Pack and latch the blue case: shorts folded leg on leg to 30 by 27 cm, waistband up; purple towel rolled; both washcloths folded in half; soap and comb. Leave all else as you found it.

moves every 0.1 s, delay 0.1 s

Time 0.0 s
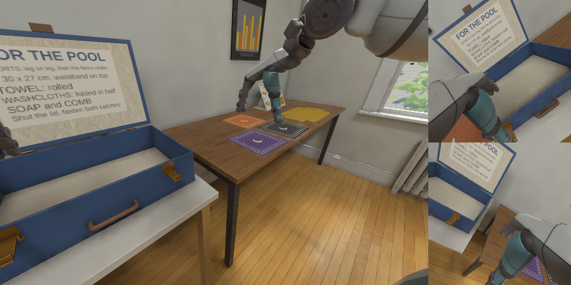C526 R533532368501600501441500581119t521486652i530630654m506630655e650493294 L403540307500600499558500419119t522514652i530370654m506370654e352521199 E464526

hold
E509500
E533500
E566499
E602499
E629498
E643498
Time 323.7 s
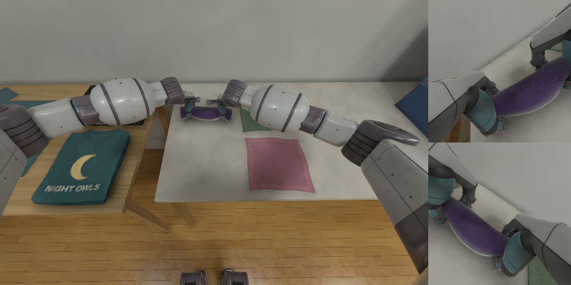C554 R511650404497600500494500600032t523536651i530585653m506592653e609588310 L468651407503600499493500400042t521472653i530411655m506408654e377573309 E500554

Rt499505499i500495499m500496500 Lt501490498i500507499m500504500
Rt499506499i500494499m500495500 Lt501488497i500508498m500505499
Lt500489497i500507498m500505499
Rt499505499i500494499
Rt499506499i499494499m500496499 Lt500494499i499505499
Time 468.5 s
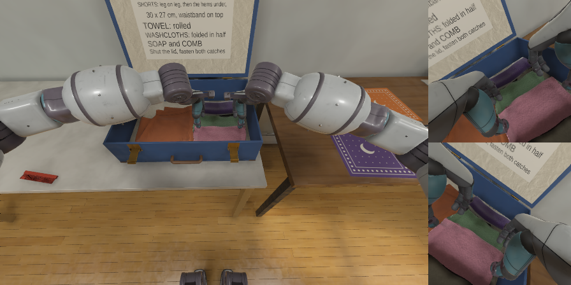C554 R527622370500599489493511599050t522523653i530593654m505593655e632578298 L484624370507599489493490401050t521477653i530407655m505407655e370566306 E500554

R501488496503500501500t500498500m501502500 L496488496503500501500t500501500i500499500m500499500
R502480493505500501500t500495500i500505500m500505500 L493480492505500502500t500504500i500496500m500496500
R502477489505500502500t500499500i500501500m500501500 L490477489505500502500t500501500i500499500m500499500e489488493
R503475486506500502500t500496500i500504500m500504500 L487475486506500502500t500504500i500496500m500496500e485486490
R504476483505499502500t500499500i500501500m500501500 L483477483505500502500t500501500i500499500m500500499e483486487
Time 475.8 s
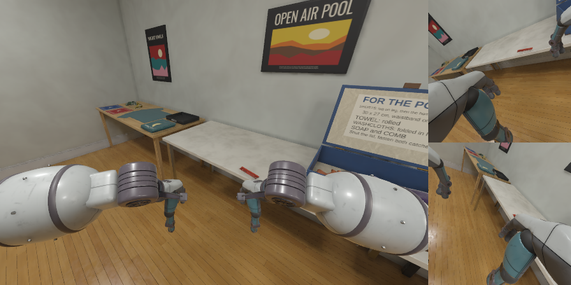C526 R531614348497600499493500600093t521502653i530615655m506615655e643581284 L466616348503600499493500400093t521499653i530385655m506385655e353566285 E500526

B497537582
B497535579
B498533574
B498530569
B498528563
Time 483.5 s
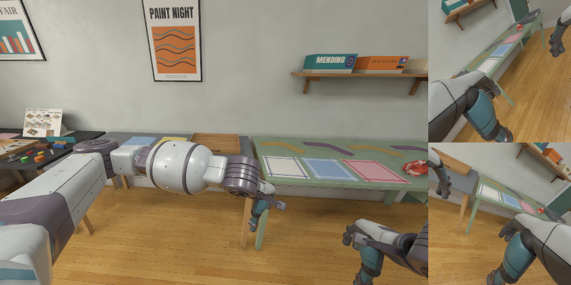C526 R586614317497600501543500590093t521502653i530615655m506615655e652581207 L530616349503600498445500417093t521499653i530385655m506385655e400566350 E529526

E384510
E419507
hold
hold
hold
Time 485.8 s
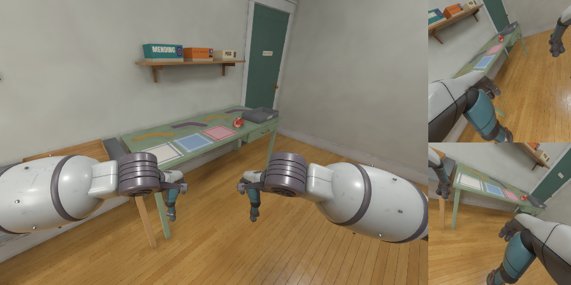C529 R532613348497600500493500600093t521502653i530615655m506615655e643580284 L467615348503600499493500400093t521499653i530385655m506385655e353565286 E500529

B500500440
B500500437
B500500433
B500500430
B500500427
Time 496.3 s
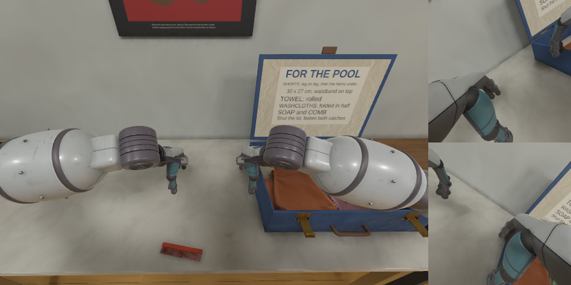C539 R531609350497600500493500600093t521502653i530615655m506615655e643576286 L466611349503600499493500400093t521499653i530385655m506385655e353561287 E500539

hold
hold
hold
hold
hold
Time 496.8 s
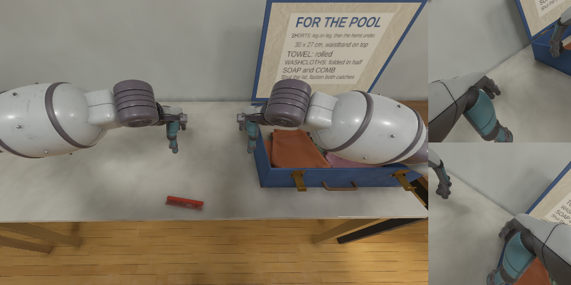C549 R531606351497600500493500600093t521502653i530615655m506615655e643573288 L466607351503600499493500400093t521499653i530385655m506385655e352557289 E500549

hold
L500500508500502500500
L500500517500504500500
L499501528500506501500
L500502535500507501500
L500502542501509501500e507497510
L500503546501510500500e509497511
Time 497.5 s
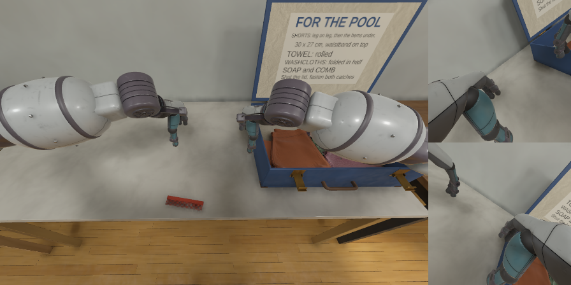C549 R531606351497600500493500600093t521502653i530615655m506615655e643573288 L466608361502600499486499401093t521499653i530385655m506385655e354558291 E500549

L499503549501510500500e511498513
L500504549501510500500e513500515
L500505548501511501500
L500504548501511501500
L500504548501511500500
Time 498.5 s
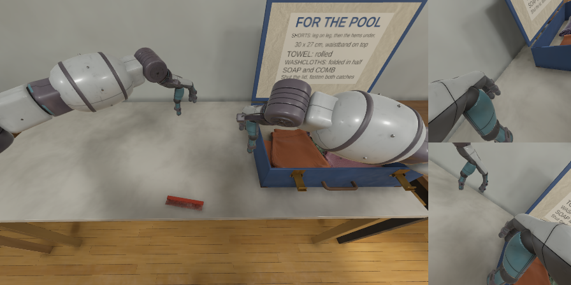C549 R531606351497600500493500600093t521502653i530615655m506615655e643573288 L467612409501600500449501414093t521499653i530385655m506385655e370558308 E500549

L505510547504515497500
L506511546504515497500e535510522
L507512546504515497500
L507512546504515498500
L508513543503514498500
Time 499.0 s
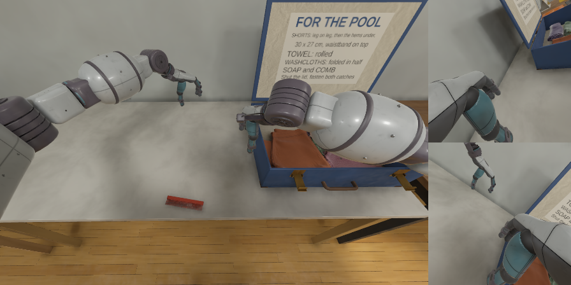C549 R531606351497600500493500600093t521502653i530615655m506615655e643573288 L469617433507600505428509431093t521499653i530385655m506385655e387563318 E500549

L508511538503512498500
L506509530503509499500
L504507521502507500500
L502503511502504500500
hold
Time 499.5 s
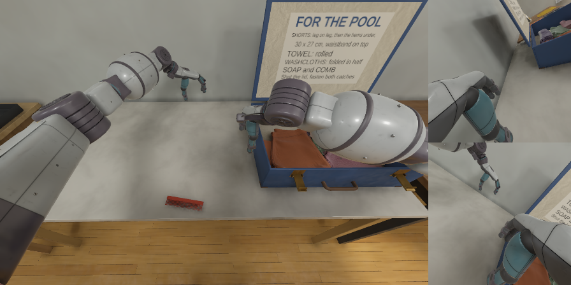C549 R531606351497600500493500600093t521502653i530615655m506615655e643573288 L472622451512599507416513447093t521499653i530385655m506385655e414566329 E500549

hold
hold
hold
L500500493499498500500t500499500
L499500484499496501500t500494501i500502500m500502500
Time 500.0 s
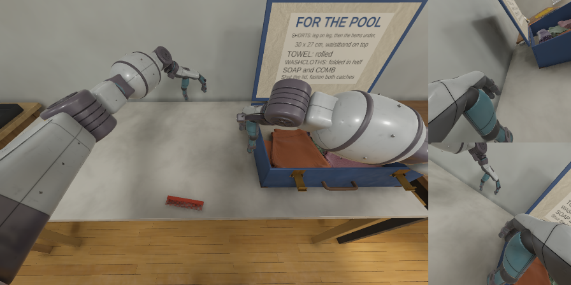C549 R531606351497600500493500600093t521502653i530615655m506615655e643573288 L473622452512599508416514448093t521499653i530385655m506385655e416566329 E500549

L496500472499493501500t500498500i500500499m500501500e450504481
L496500463500492501500t500497500i500503500m500504500e442501476
L496500454499490500500t500500499i500501500m500501500e440498472
L498501450498489500500t500493501i500506501m500503500
L498501449498489500500t500499500i500503500
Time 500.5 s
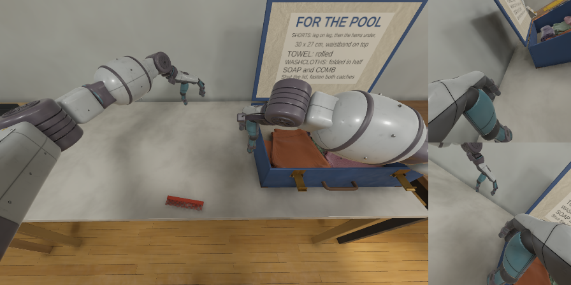C549 R531606351496600500493500600093t521502653i530615655m506615655e643573288 L472623437509599508422512438087t522495653i530388655m506388655e393567320 E500549

L498502449498489501500t500496500i500504500m500505500
L497501450498488501500i500503500m500505500
L498500450498488501500t500497500i500504500m500505500e467493476
L498502450498489501500t500496500i500504500m500505500e472495478
L499502451498489501500i500504500m500505500e476498479
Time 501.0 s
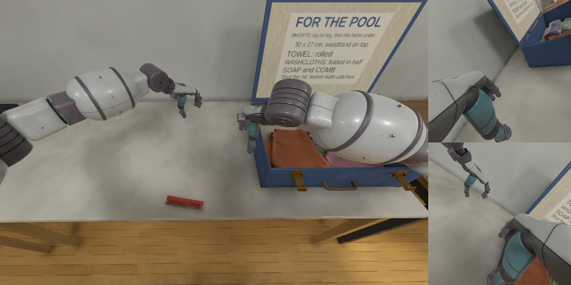C549 R531606351496600500493500600093t521502653i530615655m506615655e643573288 L470623411506600507437509423076t522490653i530394655m506393655e371565306 E500549

L500502451498489501500t500497500i500504500e479501479
L500503451498489501500t500498500i500502500m500501500e482502481
L500506451497490501500t500490499i500506499m500504499
L500508451497491500500t500498500i500502500m500503500
L501508451498491500500t500497500i500503500m500503500
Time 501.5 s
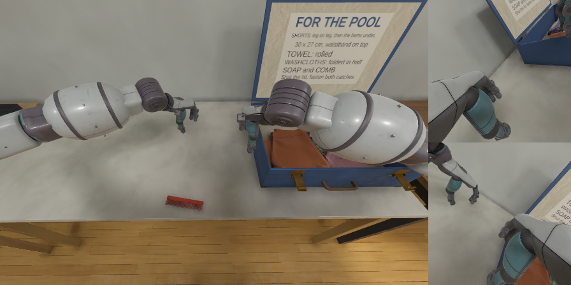C549 R531606351496600500493500600093t521502653i530615655m506615655e643573288 L470625386503600506452506412066t522485653i530399655m506399655e360565296 E500549

L501510451498490501500t500497500i500504500m500502500e489507485
L501512451497490501500t500499500i500501500e492506487
L501513452497491501500t500497500i500503500m500504500e493508488
L502514452498491501500t500496500i500503500m500502500e495511488
L502516452498491501500t500499500i500501500m500501500e497513490
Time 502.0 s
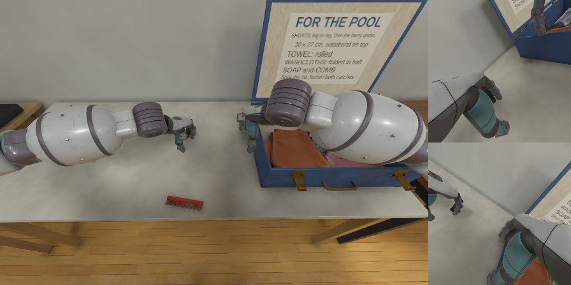C549 R531606351496600500493500600093t521502653i530615655m506615655e643573288 L470630359502600503469503405056t522480653i530404655m506404654e354571286 E500549

L502514455498491501500i500501500e498512492
L502515460498492501500t500496500i500504500m500503500e500512494
L502511469498494501500t500499500i500501500m500501500
L502508478498496501500t500498500i500502500
L501505488t500501500i500499500m500501500
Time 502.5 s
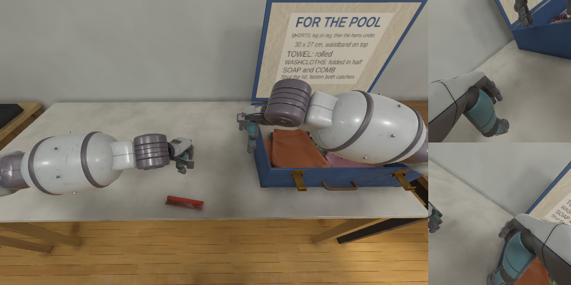C549 R531606352496600500493500600093t521502653i530615655m506615655e643573288 L471637339500600501482501402050t522477653i530407655m506406654e354577283 E500549

hold
hold
hold
B496500500
B484500500
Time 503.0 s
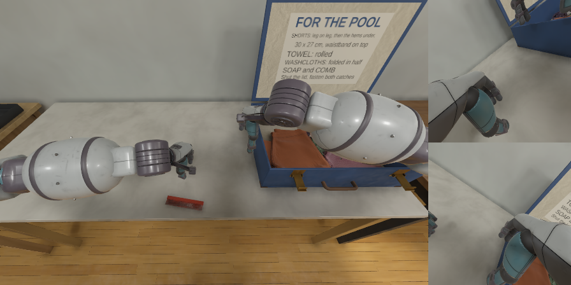C549 R531606351497600500493500600093t521502653i530615655m506615655e643573288 L471638337500600500483500401050t522477653i530407655m506407654e354577283 E500549

B467500500
B453500500
B447500501
B450500501
B461499501
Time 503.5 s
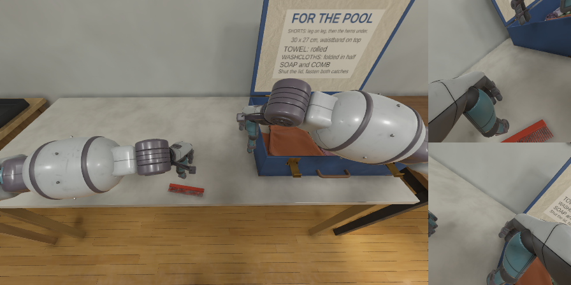C549 R531606352497600500493500600093t521502653i530615655m506615655e643573288 L471638337500600500483500401050t522477653i530407655m506407654e354577283 E500549

B478499500
hold
hold
hold
hold
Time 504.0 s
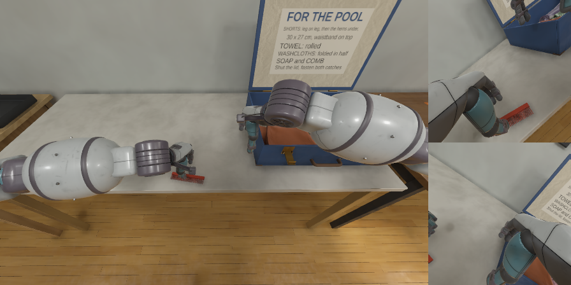C549 R531606351496600500493500600093t521502653i530615655m506615655e643573288 L471638337500600500483500401050t522477653i530407655m506407654e354577283 E500549

hold
hold
hold
hold
hold
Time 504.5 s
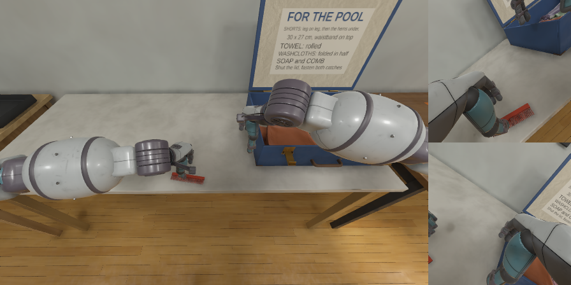C549 R531606352497600500493500600093t521502653i530615655m506615655e643573288 L471638337500600500483500401050t522477653i530407655m506407654e354577283 E500549

hold
hold
Lt499504501i499494501m500507497
Lt499516502i496485502m500522484
Lt500526501i494472500m501535461
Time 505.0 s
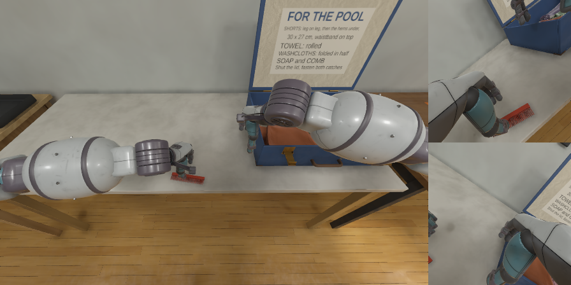C549 R531606352497600500493500600093t521502653i530615655m506615655e643573288 L471638337500600500483500401051t522478653i530406655m506408654e354577283 E500549

Lt501527499i493474498m502531451
Lt501521497m502516458
Li498491497m501505481
Lm501501493
Lm500499496
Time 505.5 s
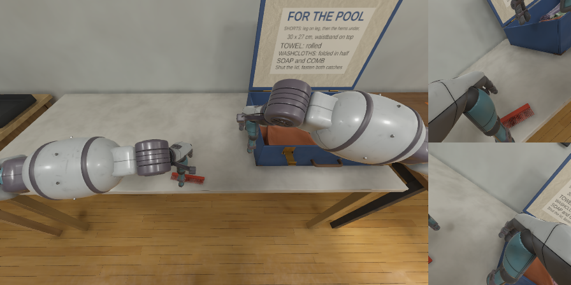C549 R531606351497600500493500600093t521502653i530615655m506615655e643573288 L471638337500600500483500401081t522512653i522374654m508446597e354577283 E500549

Li500498500
hold
hold
hold
hold
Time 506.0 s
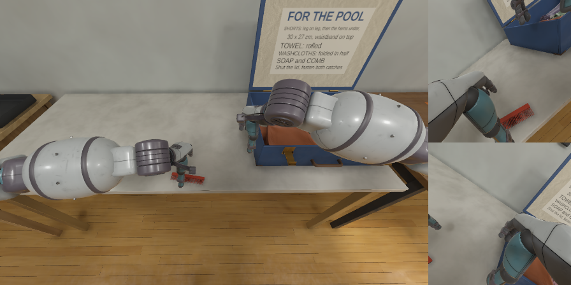C549 R531606351497600500493500600093t521502653i530615655m506615655e643573288 L471638337500600500483500401085t522513652i522370653m508445593e354577283 E500549

L500501500t500497501i500501500
L500502500t500495501i500504501
L500503500t499496501i499506502
L500503500t499497501i499507502
L500503500t500496500
L500504500t500494501i500506501m500500499
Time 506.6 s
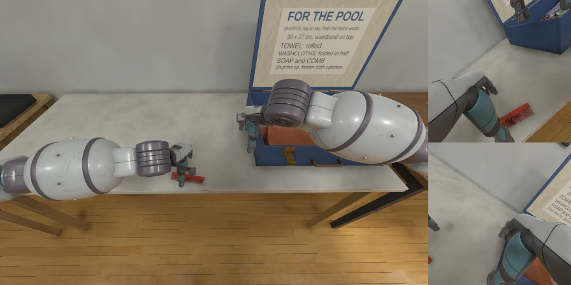C549 R531606351497600500493500600093t521502653i530615655m506615655e643573288 L471639337500600500483500401077t521509653i521378655m508445593e354577283 E500549

L500504500t500501500i500500499m500501500
L500505500t500499500i501502499
L500504500t500497499i500502499
L500505499t500492499i500505500
L500504499m500499500
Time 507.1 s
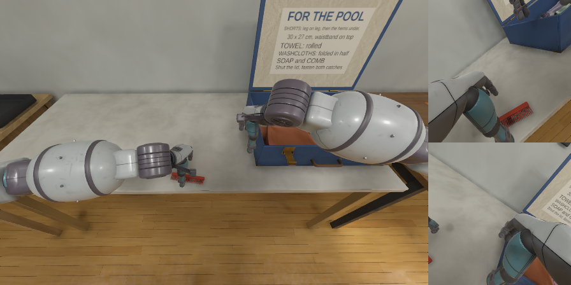C549 R531606351497600500493500600093t521502653i530615655m506615655e643573288 L471641337500600500483500401068t522503654i521383654m508446593e354579282 E500549

L500505499t500496501i501510501m500500498
L500505500t500499500i500502500m500499500
L500505500t500496500i500503500
L500504500t500494500i500503500m500500501
L500504500t500496500
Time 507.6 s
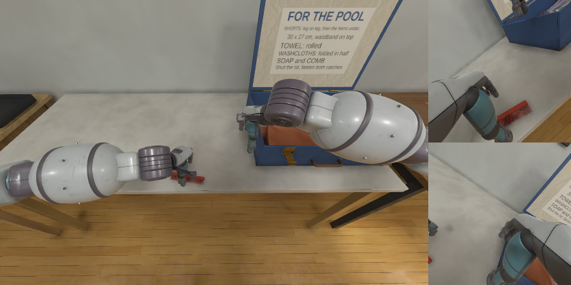C549 R531606351497600500493500600093t521502653i530615655m506615655e643573288 L471643336500600500483500401059t522496653i522389655m508445593e354580282 E500549

L499505500t500496500i500504500
L499505500t500496500i500504500
L500504500t500494498i500504499
L500504500t500496499i500504496
L500505499t500496496i500505492
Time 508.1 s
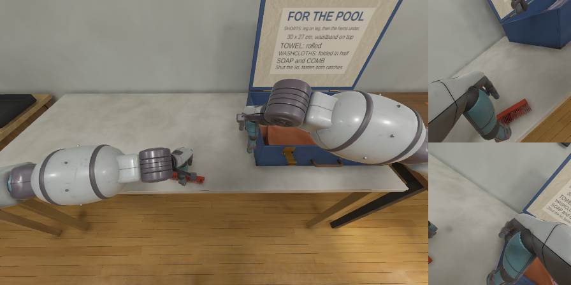C549 R531606351497600500493500600093t521502653i530615655m506615655e643573288 L471645336500600500483500401047t522488653i522396654m508446593e354581281 E500549

L500505499t500495493i500504492
L500505499t500496493i501504492
L500504500t501497492i502504492
L500504500t502495490i502504492
L500503500t502495490i502504492
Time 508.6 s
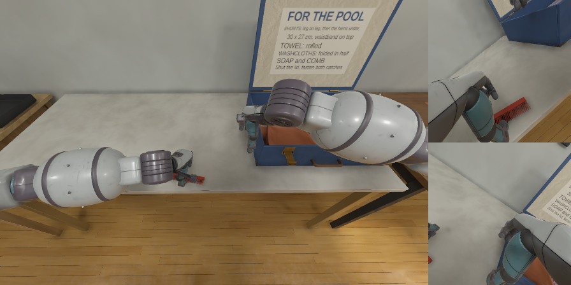C549 R531606351497600500493500600093t521502653i530615655m506615655e643573288 L471648336500600500483500401036t523482643i523405641m508446593e355582281 E500549

L500503500t501495492
L500502500t500498500i500502500m500500499
Lt500494499i500506498m500500497
Lt500499499i500501500m501500500
Lt500497498i500503498m501500500
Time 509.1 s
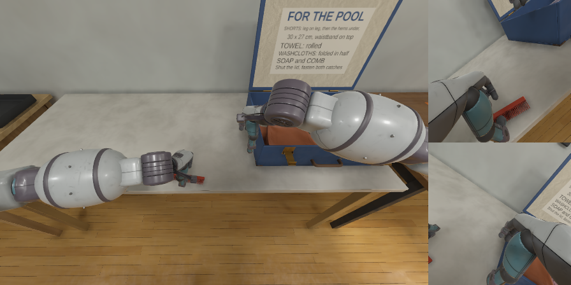C549 R531606351497600500493500600093t521502653i530615655m506615655e643573288 L471649336500600500483500401025t524474636i525411635m508446591e355582280 E500549

Lt500502498i499497500m500500502
Li500498500
L500501500
L500503500
L499505500
L499506500e499499500
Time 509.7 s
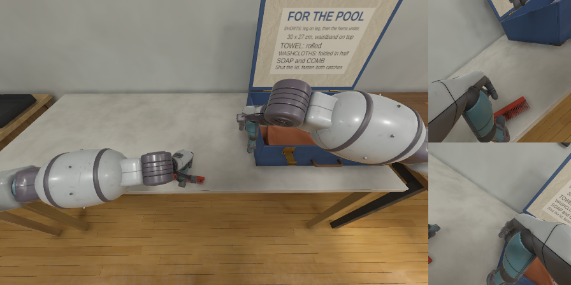C549 R531606351497600500493500600093t521502653i530615655m506615655e643573288 L471649336500600500483500401028t524475633i525409635m509446593e355583280 E500549

L498508501
L498509501
L499510500
L500510500
L500510500
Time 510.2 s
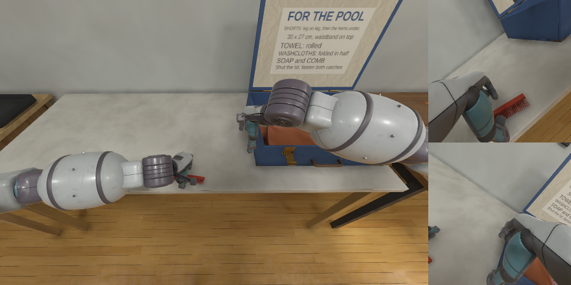C549 R531606351497600500493500600093t521502653i530615655m506615655e643573288 L470653336500600500483500401028t524475633i525409635m509446593e355583280 E500549

L500509500
L500508500
L500506500
L500504500
hold
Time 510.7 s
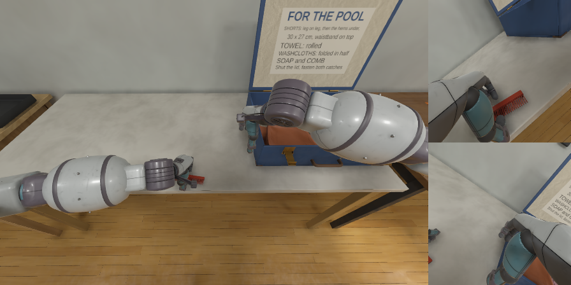C549 R531606351497600500493500600093t521502653i530615655m506615655e643573288 L470658336500600500483500401028t524475633i525409635m509446593e355585279 E500549

hold
hold
L500501500
hold
L500501500
hold
